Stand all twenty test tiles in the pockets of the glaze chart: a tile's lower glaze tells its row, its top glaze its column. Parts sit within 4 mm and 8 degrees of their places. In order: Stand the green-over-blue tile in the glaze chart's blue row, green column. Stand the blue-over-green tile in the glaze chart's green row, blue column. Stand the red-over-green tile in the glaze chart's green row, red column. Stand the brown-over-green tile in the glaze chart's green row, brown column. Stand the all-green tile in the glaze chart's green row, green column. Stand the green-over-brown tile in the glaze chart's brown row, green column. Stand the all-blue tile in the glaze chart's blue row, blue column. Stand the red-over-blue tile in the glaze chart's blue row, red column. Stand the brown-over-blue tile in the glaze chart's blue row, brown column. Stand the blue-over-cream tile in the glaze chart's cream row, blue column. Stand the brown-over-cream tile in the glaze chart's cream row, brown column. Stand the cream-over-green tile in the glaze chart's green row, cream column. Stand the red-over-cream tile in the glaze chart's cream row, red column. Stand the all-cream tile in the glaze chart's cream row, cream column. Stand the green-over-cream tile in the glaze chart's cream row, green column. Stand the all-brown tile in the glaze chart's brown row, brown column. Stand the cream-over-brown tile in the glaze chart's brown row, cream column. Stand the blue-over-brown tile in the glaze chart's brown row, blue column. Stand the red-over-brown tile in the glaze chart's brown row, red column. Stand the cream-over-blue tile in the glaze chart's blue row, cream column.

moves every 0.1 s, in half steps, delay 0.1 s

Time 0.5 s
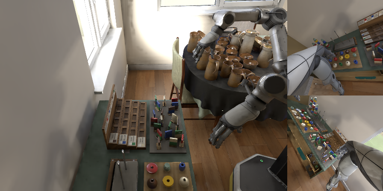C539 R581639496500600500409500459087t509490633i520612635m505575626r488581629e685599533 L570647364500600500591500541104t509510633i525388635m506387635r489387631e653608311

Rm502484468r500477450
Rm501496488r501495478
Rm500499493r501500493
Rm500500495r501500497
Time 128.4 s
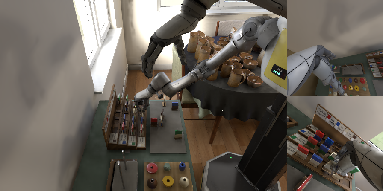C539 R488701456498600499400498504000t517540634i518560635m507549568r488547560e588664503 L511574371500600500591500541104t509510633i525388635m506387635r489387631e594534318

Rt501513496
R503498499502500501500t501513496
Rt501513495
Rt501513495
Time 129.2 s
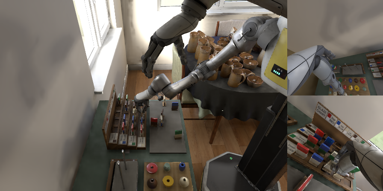C539 R488702456497600500400497504000t517540634i518560635m507549568r488547560e589664503 L511574371500600500591500541104t509510633i525388635m506387635r489387631e594534318

R503506499t501513496
R503506499t501513495
R503506499t501510497i502490497
R503508499t500503499i500497499
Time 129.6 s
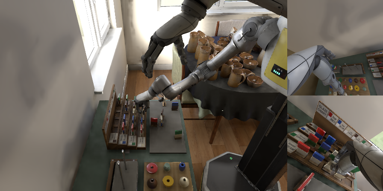C539 R488704456496600500400496503000t517540634i518560635m507549568r488547560e590665503 L511574371500600500591500541104t509510633i525388635m506387635r489387631e594534318

R503506499t500499500i500500499
R503504499i500501500
Rt500499500
R503498499t500499500i500501500
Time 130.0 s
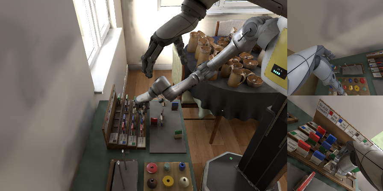C539 R488706456496600500400496503000t517539634i518561635m507549568r488547560e590665502 L511574371500600500591500541104t509510633i525388635m506387635r489387631e594534318

Rt499497500i499503500
Rt499496500i499505499
Ri499504500m500500502r500499502
Rm500501504r500498505
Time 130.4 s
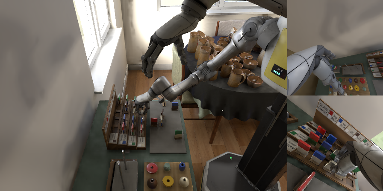C539 R488706456496600500400496503004t516536634i517564635m507549568r488547560e590665502 L511574371500600500591500541104t509510633i525388635m506387635r489387631e594535318

R503496499i500501500m500499507r500499506
R503494499i500501500m500499504r500499506
R503490499m499497505r501499505
R503480499500496500500m499498504r501498504
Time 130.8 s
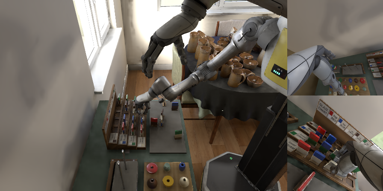C539 R488706456496600500400496503007t516534634i517567635m507548574r489545566e590665502 L511574371500600500591500541104t509510633i525388635m506387635r489387631e594535318

R503464499500492500500m500499504r500499503
R504436497502482501500e475470533
R510416494500472500500m500501502r500500501
R527416482501458498500
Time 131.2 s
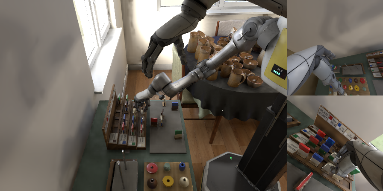C539 R488698455495600500400495497006t516534634i517568635m507546579r489544571e588662506 L511574371500600500591500541104t509510633i525388635m506387635r489387631e594534318

R547430467501446498500
R565458453500438500500
R574484447498436499500
R579500442499436497500
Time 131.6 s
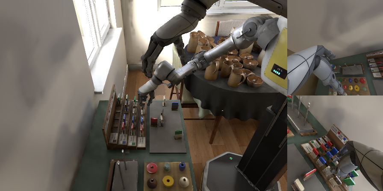C539 R496685449495600500408496462007t516534634i517568635m507547580r489543571e586653518 L511574371500600500591500541104t509510633i525388635m506387635r489387631e594534318

R581506441499436497500
R582510440499436497500
R582510440496436498500
R582510440496436498500
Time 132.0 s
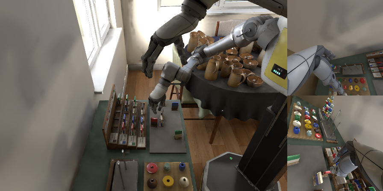C539 R512686437497600498434497425007t516534634i517568635m507547580r489543571e585647525 L511574371500600500591500541104t509510633i525388635m506387635r489387631e594534318

R581510441499436497500
R579514442499436497500
R572522446499438497500
R557534459499442497500
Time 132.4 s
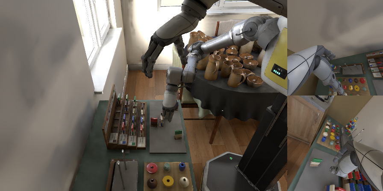C539 R529689425498600497475497403007t516534634i517568635m507547580r489543571e579641526 L511574371500600500591500541104t509510633i525388635m506387635r489387631e594534318

R541540471498450499500
R524534483498466499500
R513526491498480499500
hold
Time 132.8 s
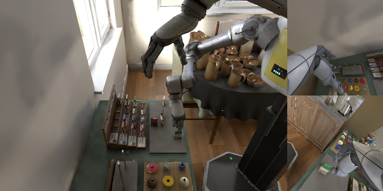C539 R537696418500600496509496401007t516534634i517568635m507547580r489543571e573639522 L511574371500600500591500541104t509510633i525388635m506387635r489387631e594534318

hold
R503500499
R504508500501498498500
R507518499t500501500i500499500
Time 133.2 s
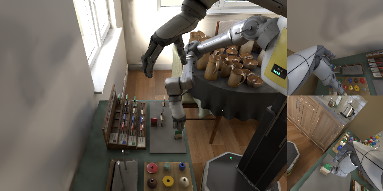C539 R538698418500600496513496401007t516534634i517568635m507547580r489543571e572640522 L511574371500600500591500541104t509510633i525388635m506387635r489387631e594534318

R505526498498498499500t500504500i500495500
R504528500
R503524499t500504500i500495500
R503516499t501504500i501495500
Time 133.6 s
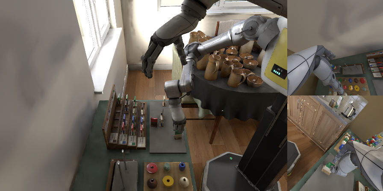C539 R539703418502600495514495401002t516537634i517564636m507547580r489543571e573641521 L511574371500600500591500541104t509510633i525388635m506387635r489387631e594534318

R503510499i501495500
R503506499t500499500i500497500
Rt500505499i500494498r500500499
Rt501510497i502490496m500500497r500500497
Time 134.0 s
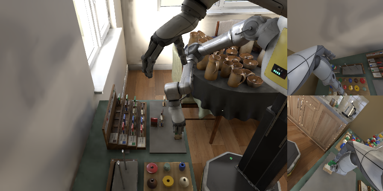C539 R539706418501600495515495401000t517539634i517561636m507547580r489543571e574643520 L511574371500600500591500541104t509510633i525388635m506387635r489387631e594534318

Rt501515495i502487495
Rt501514495m500500496r500500497
R503496499t501514495i502486495m500500497r500500497
R503486499500504500500t501514496m500500497r500500497
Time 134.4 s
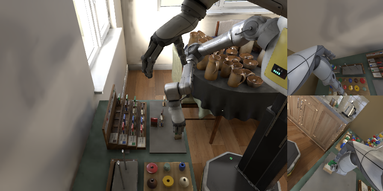C539 R539706418501600495514495401000t517540634i517560636m507547577r489544568e574643520 L511574371500600500591500541104t509510633i525388635m506387635r489387631e594534318

R502470501502510501500t501513496m500500497r500500497
R498444504502520501500t501514495m500500497r500501497e509496513
R494424513500530500500t501514495m500500497r500501497e516492521
R477422533500542500500t501514495m500500497r500501497
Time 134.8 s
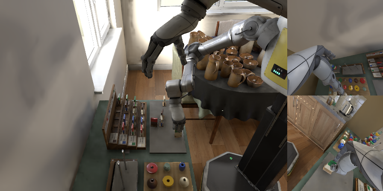C539 R538700419501600496507496400000t517540634i517559636m507547573r489544564e575642522 L511574371500600500591500541104t509510633i525388635m506387635r489387631e594534318

R459432558500552500500t501514495m500500497r500501498
R446452576500556500500t501514495m500501497
R440472584500556500500t501514495r500502499
R436484587500556500500t501514495
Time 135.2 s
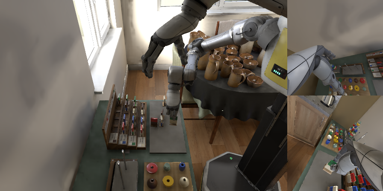C539 R530686429500600495472495404000t517540634i517559636m507548569r489545561e582638531 L511574371500600500591500541104t509510633i525388635m506387635r489387631e594534318

R435486589502554501500t501514495m500501499e540504519
R435486589502554501500t501514495
R437488590502554501500t501514495
R437488590502554501500t501514495
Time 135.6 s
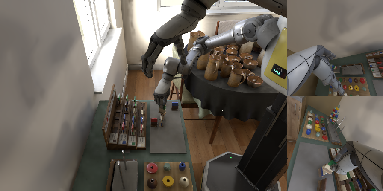C539 R516683448499600495437495423000t517540634i517559636m507549568r489547560e590638536 L511574371500600500591500541104t509510633i525388635m506387635r489387631e594534318

R434490591502554501500t501514495
R434490591504554502500t501514495
R435492589504554502500t501514495
R437508585502554501500t501514495
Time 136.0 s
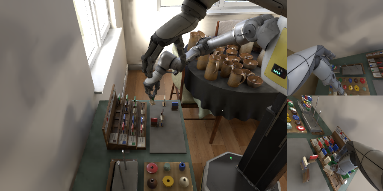C539 R502681467497600496412496452000t517540634i517559636m507549568r489547560e594640536 L511574371500600500591500541104t509510633i525388635m506387635r489387631e594534318

R445530578502554501500t501514495
R462560557502546501500t501514495
R478582532504536502500t501514495
R492582512504524502500t501514495
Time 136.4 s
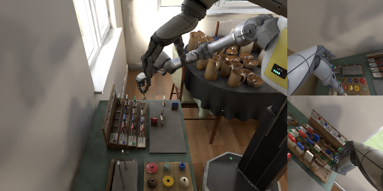C539 R490687483497600497401496487000t517540634i517559636m507549568r489547560e594647530 L511574371500600500591500541104t509510633i525388635m506387635r489387631e594534318

R500564500502514501500t501514495
R504542497502506501500t501514495
R504524497502504501500t501514495
Rt501514495
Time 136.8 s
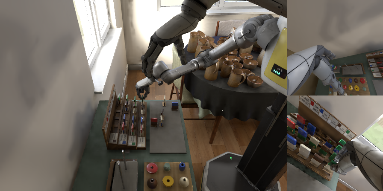C539 R489701485496600499400496500000t517540634i517559636m507549568r489547560e597655523 L511574371500600500591500541104t509510633i525388635m506387635r489387631e594534317

R503502499t501514495
Rt501514495
Rt501514495
Rt501514495
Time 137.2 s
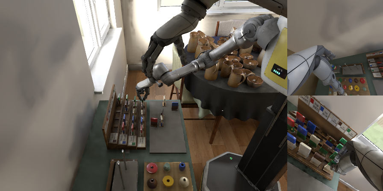C539 R489703485496600499400496501000t517540634i517559636m507549568r489547560e597656522 L511574371500600500591500541104t509510633i525388635m506387635r489387631e594534318

R504496500501500503500t501514495
R504498502502502505500t501514495
R504502502t501514495
R502506501t501514495
R503508499499500502500t501514495
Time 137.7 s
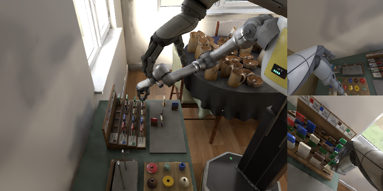C539 R489703485494600500400494501000t517540634i517559636m507549568r489547560e598657521 L511574371500600500591500541104t509510633i525388635m506387635r489387631e594534318

R503508499t501510497i502489496
R503506499t500503499i500496499
R503506499t500499500i500501500
hold
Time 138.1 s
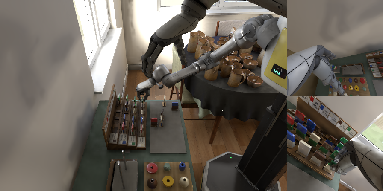C539 R489705485493600500400493501000t517540634i517560636m507549568r489547560e599657521 L511574371500600500591500541104t509510633i525388635m506387635r489387631e594534318

Ri500501500
Rt500499500i500501500
Rt500497500i500503500
Rt499494499i499507499m500499503r500499503
Rt499496500r500497506
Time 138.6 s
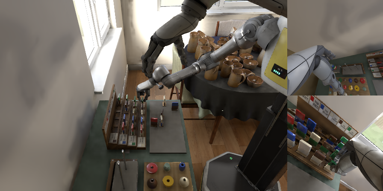C539 R489706485493600500400493501002t516537634i517562636m507549568r489547560e599658520 L511574371500600500591500541104t509510633i525388635m506387635r489387631e594534318

Rt500498500i499504500m500498508r500497507
Ri500501500m500499504r500498507
R503494499m500498505
R503488499i500499500m500499504r500500503
